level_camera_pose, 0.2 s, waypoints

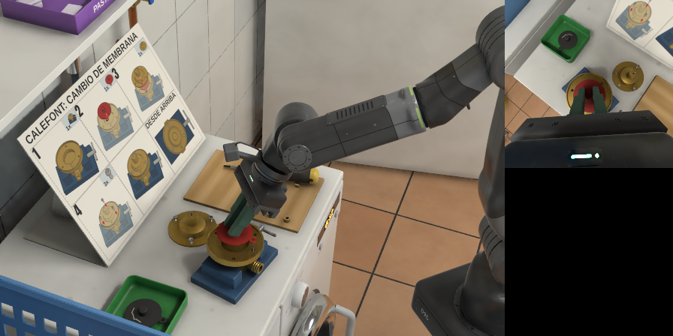R -19 1037 1026, -47 87 -16, -32 0 95, 14. Camera 1152, 1 66 75, 100 -1 0
R495759507453587484468500595014

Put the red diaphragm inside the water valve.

R495761506452587485469500595000
